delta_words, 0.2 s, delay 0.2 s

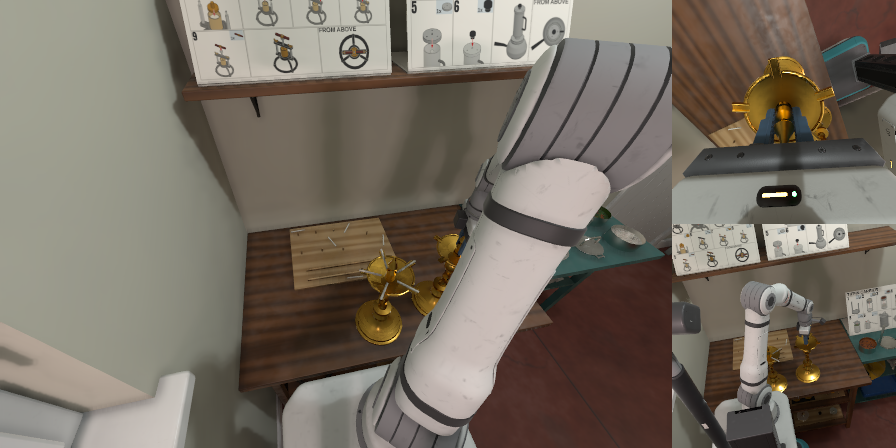R 338 540 454, 1 100 0, -19 0 -98, 24. Base. Camera 823, 0 71 71, 100 0 0

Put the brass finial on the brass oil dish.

R right 1 away 1 cw 44 close 14
